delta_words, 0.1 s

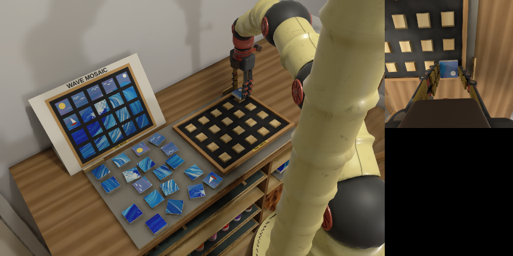R 157 859 1081, 1 100 0, -62 1 78, 50. Base. Camera 940, -3 70 71, 100 5 0

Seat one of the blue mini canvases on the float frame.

R left 2 away 1 tipaway 0 close 5 B500500500
